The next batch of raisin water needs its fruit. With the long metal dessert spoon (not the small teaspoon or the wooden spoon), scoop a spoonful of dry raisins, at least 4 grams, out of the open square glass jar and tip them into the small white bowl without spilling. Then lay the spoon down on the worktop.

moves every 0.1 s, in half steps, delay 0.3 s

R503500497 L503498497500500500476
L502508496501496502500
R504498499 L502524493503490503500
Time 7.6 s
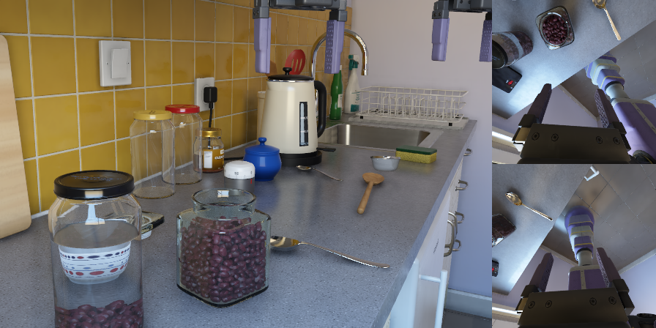C512 R571503431500600500595500532068e627465430 L512506390500600500595500532068e512469335

L503546495505482506500
L506570498511474509500
L512582508513468512500
L520586520512464514500
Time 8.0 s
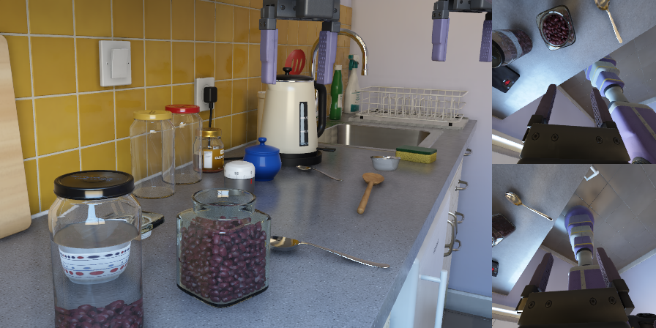C512 R571503431500600500595500532068e627465430 L512515390497600503591502542044e511473333

L527584532510464512500
L530578540512462511500
L532572549515462511500e498658565
L537568555513462512500e518636577
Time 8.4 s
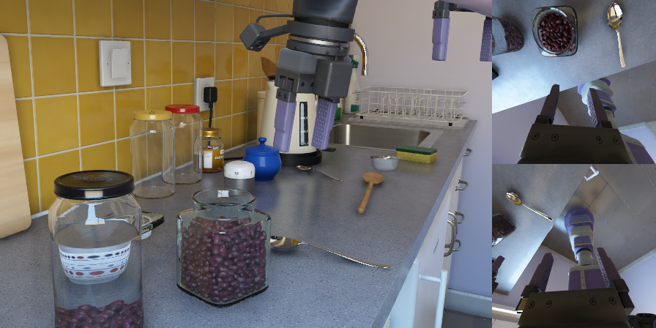C512 R572503431500600500595500532068e627465430 L516534396485598510576505565044e508484336

L541562560513464512500e529604583
L541560563512466511500e534576579
L537556558509468511500
L532550552509474511500
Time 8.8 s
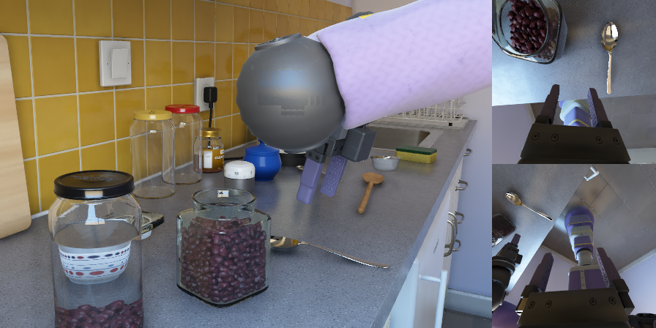C512 R571503431500600500595500532068e627465430 L523547407475596514557503582044e510513352

L528546545507480508500
L524540537504488505500
L519532528501494502500
L513522518
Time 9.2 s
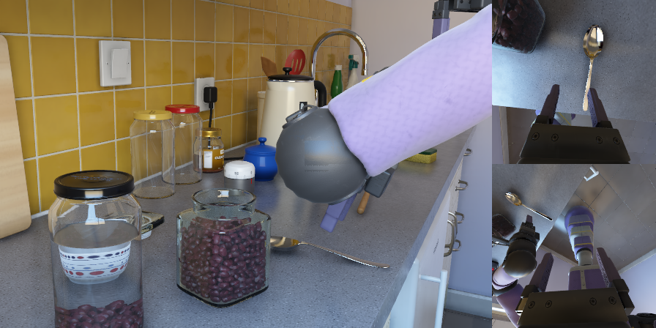C512 R572503431500600500595500532068e627465430 L530560421465593514538501593044e519525365

L508512509500500500500
L504504502
hold
hold
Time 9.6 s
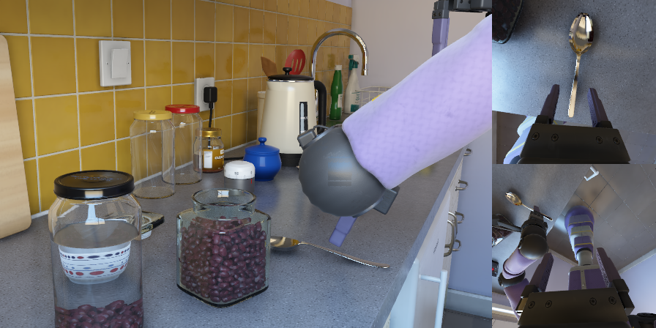C512 R571503431500600500595500532068e627465430 L532565425464592514536500593044e523528369

hold
hold
L503498497
L505498496
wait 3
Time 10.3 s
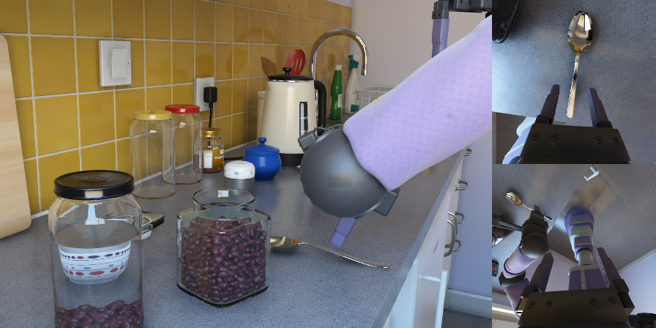C512 R571503431500600500595500532068e627465430 L533565425465593514537500593044e523528369

L502500499500500500488
L503506497
L503512497
L504516499
L504518499
L506520498
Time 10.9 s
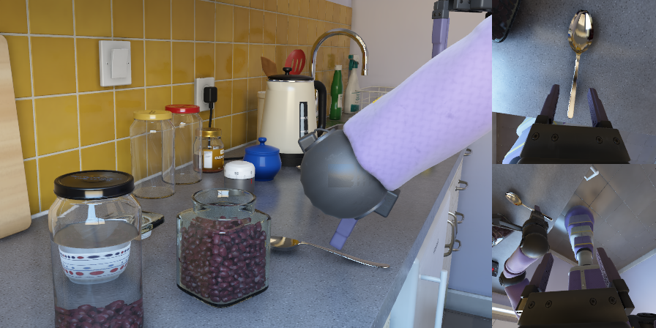C512 R571503431500600500595500532068e627465430 L533566424465593513537500593033e523528369

L505514496
L503508497
hold
hold
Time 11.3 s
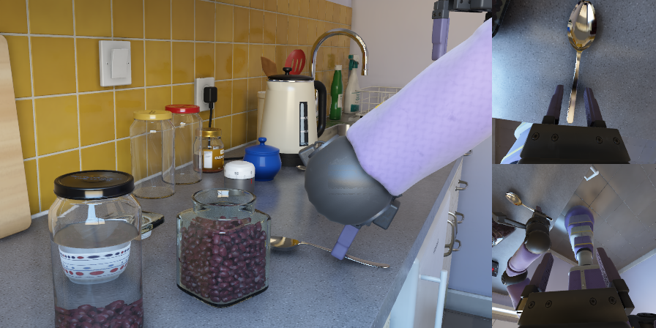C512 R571503431500600500595500532068e627465430 L533570424465593513536501593032e524530368

L502498499502500499468
hold
hold
hold
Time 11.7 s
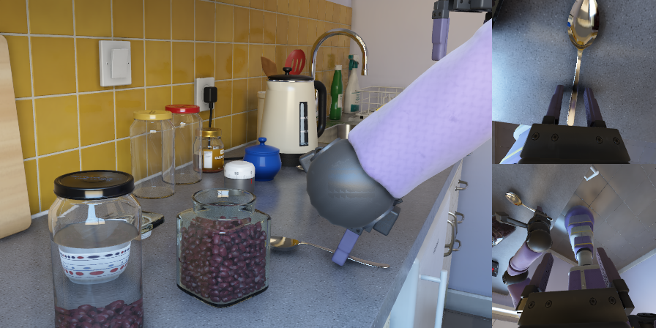C512 R571503431500600500595500532068e627465430 L533571424465593514537500593032e524530368

hold
hold
hold
hold
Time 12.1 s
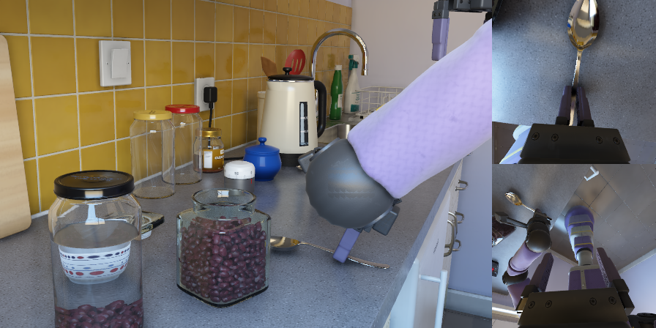C512 R571503431500600500595500532068e627465430 L533571424465593514537500593008e524530368

L502490499
L502478499
L499462496499498498500
L495446491499494493500
L493432482498488483500e473468502
L488424474498482476500e458446497
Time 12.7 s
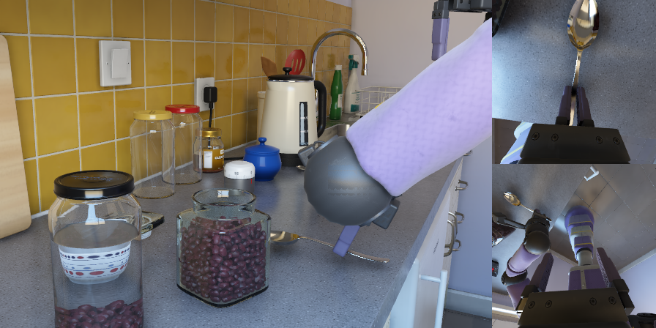C512 R572503431500600500595500532068e627465430 L533565424467593513535499594008e523529368

L485418468496478471500e454434489
L486412465497476469500e456428483
L488410468495478470500e462426480
L488410471495480473500e470424484
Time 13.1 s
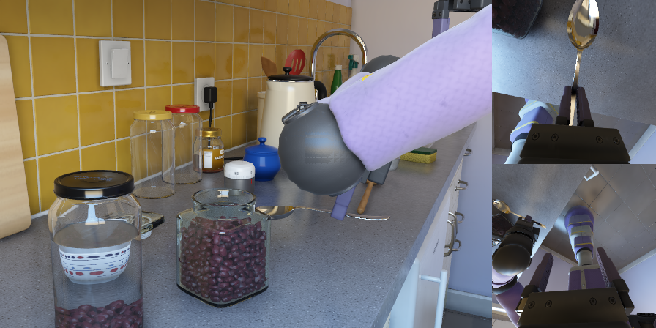C512 R571503431500600500595500532068e627465430 L530550419481598509524496597008e515518366

L489410472496480474500e476432478
L491412474498480473500e483440477
L488422471496478471500e488450471
L485436468495476467500
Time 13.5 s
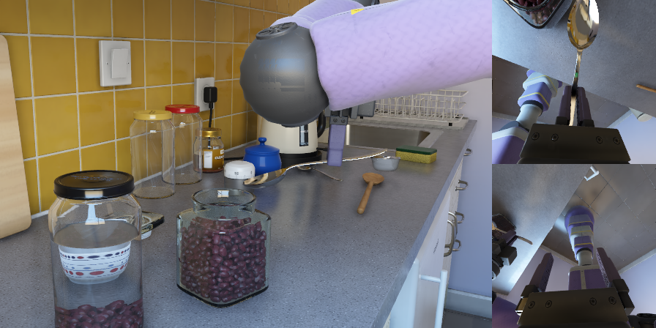C512 R571503431500600500595500532068e627465430 L526528412504600505505495600008e508502361

L481456469496478464500
L475472474498484464500
L470484481501490467500
L468494488504494470500
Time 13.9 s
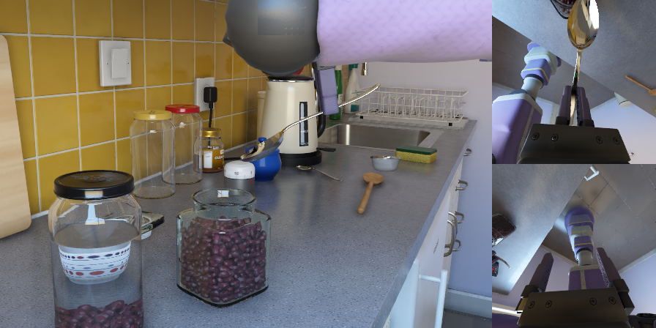C512 R571503431500600500595500532068e627465430 L523517406526596504490498599008e506493353

L477500491503498479500
L485500495502500487500
L495498497500500494500
hold
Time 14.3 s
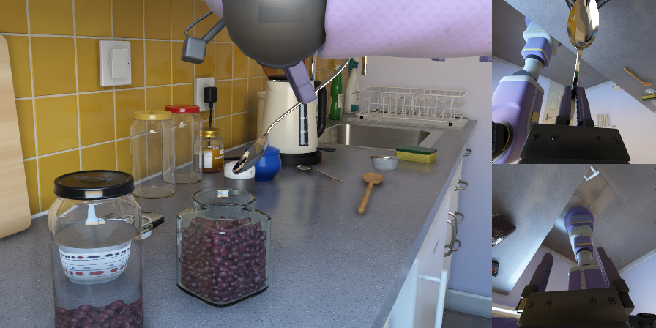C512 R571503431500600500595500532068e627465430 L516515404547588508484499599008e506492348

hold
hold
hold
L499502498502500496500
L492508497502500490500
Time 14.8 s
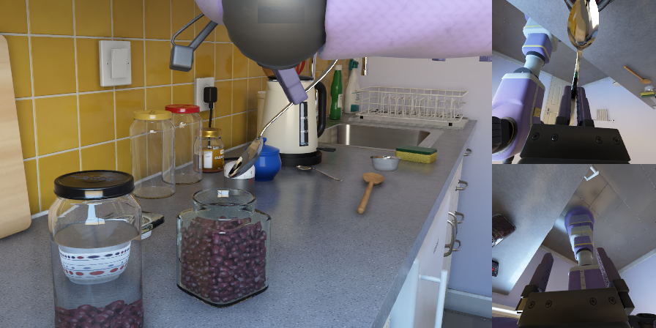C512 R572503431500600500595500532068e627465430 L514515404549587508484500599008e506493348

L485514495501500483500
L476518494502500477500
L475522495505500475500
L478526495505500478500
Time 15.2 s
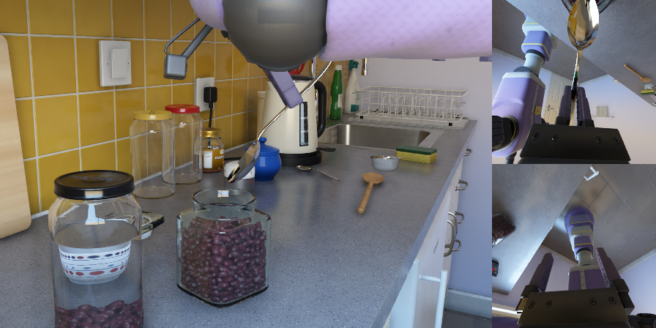C512 R571503431500600500595500532068e627465430 L511517403558581509484500599008e506493349

L485530495503500482500
L493534495501500489500
L499534496
L503534497
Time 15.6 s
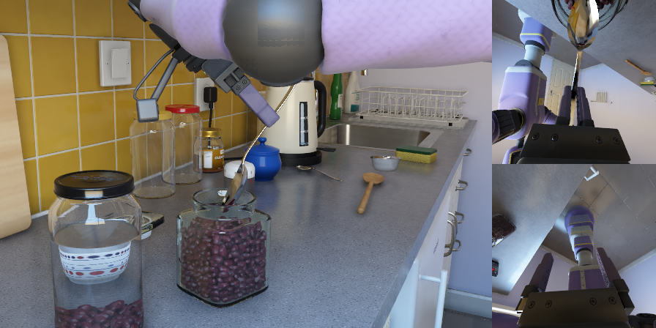C512 R571503431500600500595500532068e627465430 L506524403571570511484500599008e506497352

L506534498499500508500
L506530498499500517500
L506526498498500523500
L506522498495500525500
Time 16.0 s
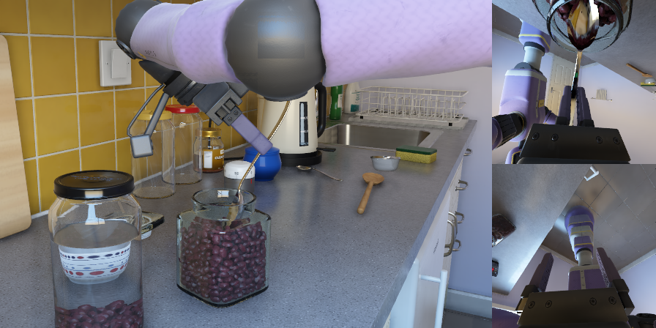C512 R572503431500600500595500532068e627465430 L505531403570571511484500599008e506499352

L506516498495500528500
L507510499495500528500
L509508498497500527500
L511506498497500527500
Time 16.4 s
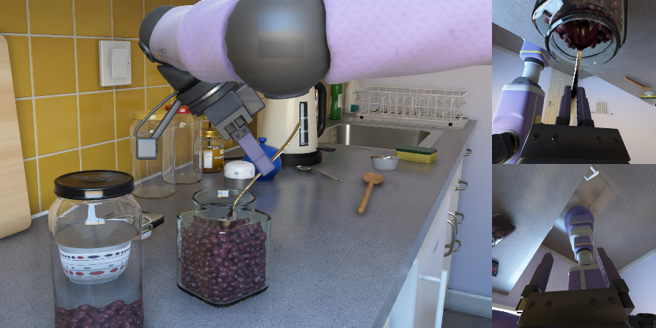C512 R572503431500600500595500532068e627465430 L506537403553585508485500599008e506498348

L514504498497500527500
L516502500496500530500
L517500501496500530500
L520500501497500527500
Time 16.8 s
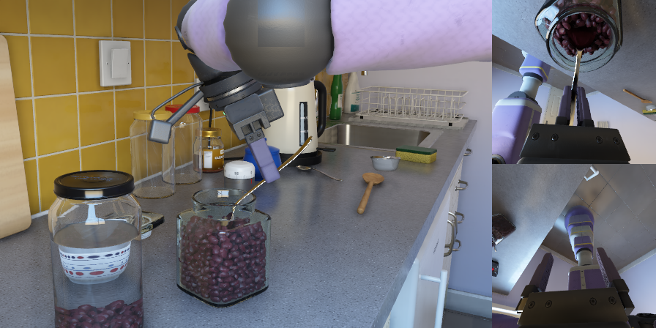C512 R571503431500600500595500532068e627465430 L508538403534594505485500599008e506496346

L520500501495500525500
L520502501495500525500
L518502500497500527500
L518502500497500527500
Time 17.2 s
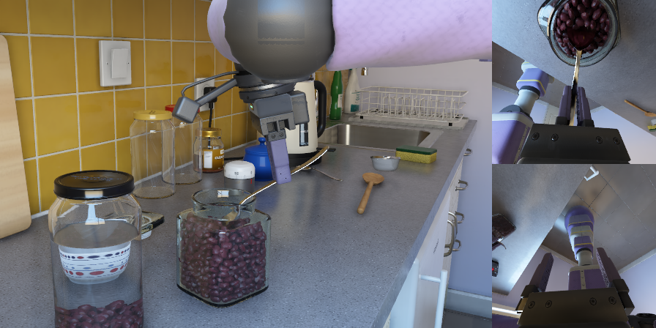C512 R571503431500600500595500532068e627465430 L512539404513599502485500599008e506496346

L516504500497500527500
L513506500495500525500
L511506498494500526500
L510506499495500528500
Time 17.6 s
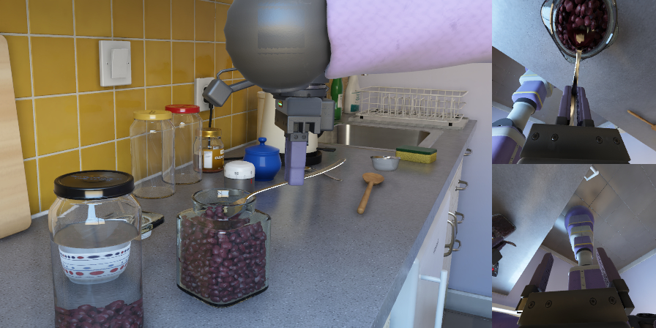C512 R572503431500600500595500532068e627465430 L515540404495600500485500599008e506498349

L510506499497500527500
L510506499497500527500
L510506499495500528500e505508533
L510502499497500527500e505502533
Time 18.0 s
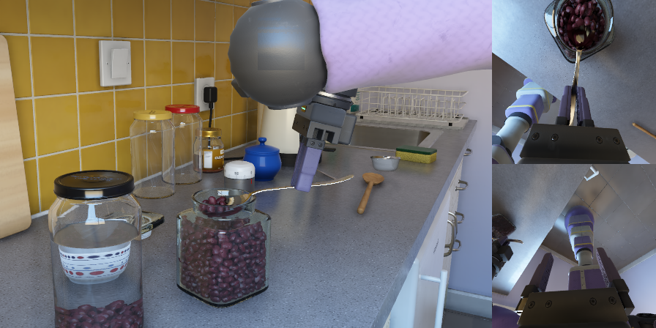C512 R571503431500600500595500532068e627465430 L516542404472596496484500599008e507502355

L513494500497500521500e503496531
L513488500497500518500e502482533
L510486499498500513500e501476526
L509488498498500507500e500482516
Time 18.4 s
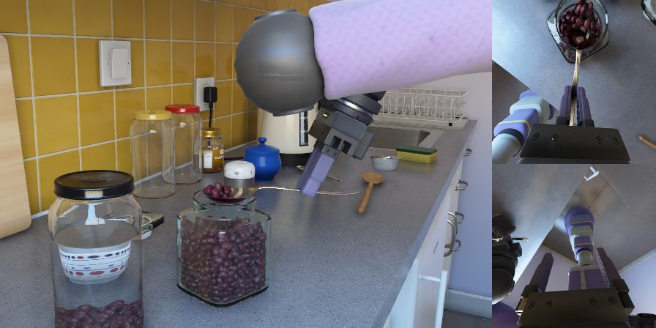C512 R572503431500600500595500532068e627465430 L518542405456589493484500599008e508502361

Le501490510
hold
hold
hold
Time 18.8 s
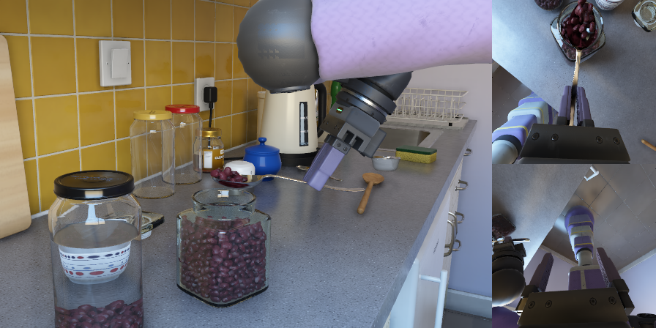C512 R571503431500600500595500532068e627465430 L519540405450586492485500599008e508498365

hold
L502496499498500504500
L499494498499500508500e501490510
L493494501499500511500
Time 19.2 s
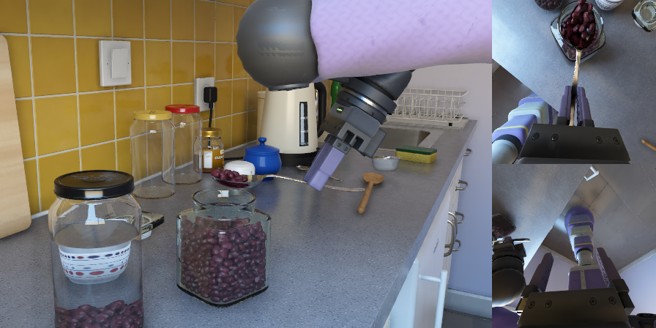C512 R571503431500600500595500532068e627465430 L519540405450586492485500599008e508498365

L484494503498500513500e502484511
L470494508498498510500e500478506
L458496515500496506500e498480501
L450498519500494503500e497488497
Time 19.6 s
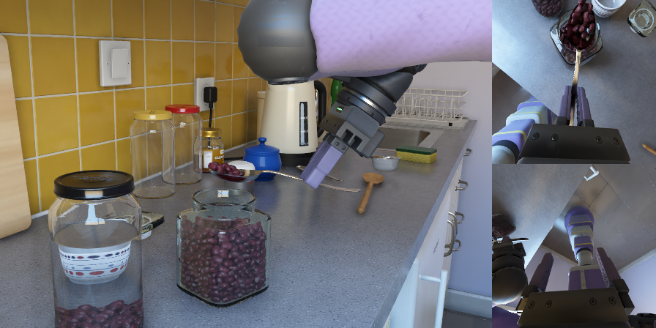C512 R571503431500600500595500532068e627465430 L516539406443581491484500599008e508496367

L445500521500494500500
L443500523500494500500
L443498523502492499500
L446500523502492499500
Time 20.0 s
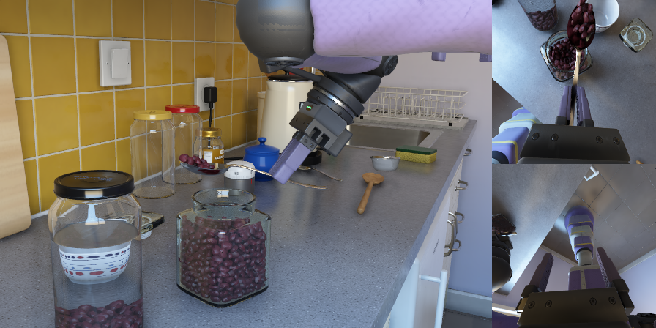C512 R571503431500600500595500532068e627465430 L505540410443581488480501598008e507493366

L447504522502494499500
L450514519502496499500
L458524518500496500500
L465534514500496500500
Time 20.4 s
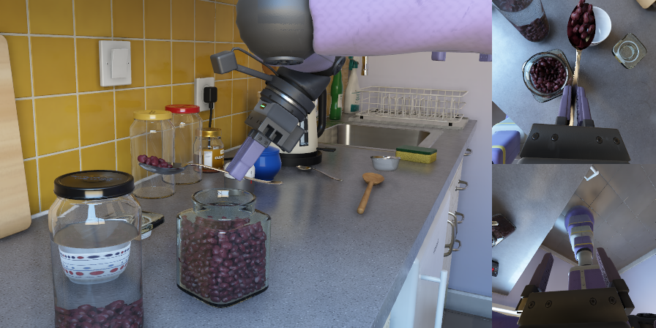C512 R571503431500600500595500532068e627465430 L492541415445582484474501597008e508493368

L469542513502496496500
L474538512505494490500
L478528514510492487500
L482514516515490484500
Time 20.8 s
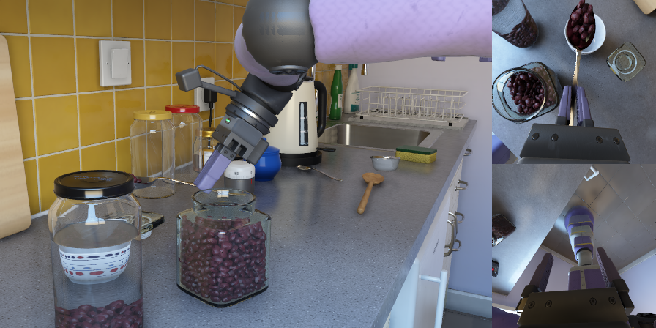C512 R571503431500600500595500532068e627465430 L483549419447583482471502596008e510496372

L486500512520486480500
L491490511523484480500
L492484509523482480500
L494482508523482480500
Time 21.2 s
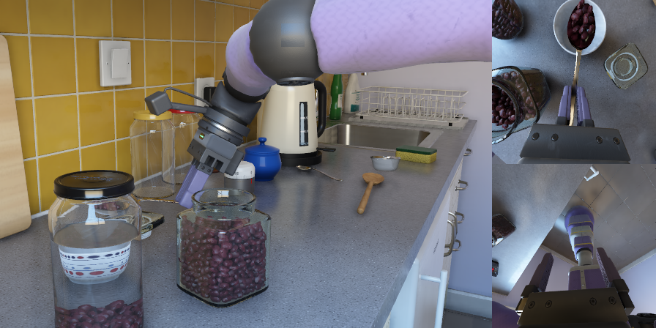C512 R571503431500600500595500532068e627465430 L477552423460591488463496593008e511497374

L494482508524482482500
L492482507524480482500
L491484505523480483500
L491484502525480486500
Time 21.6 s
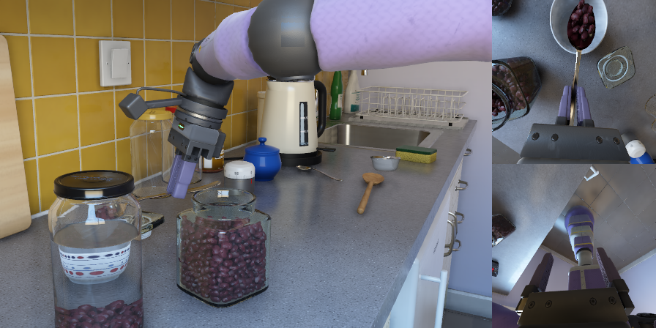C512 R571503431500600500595500532068e627465430 L475549425476597500449487585008e510496374

L490482498528480486500
L492482497529480488500
L490484495529480488500
L489484496529480488500
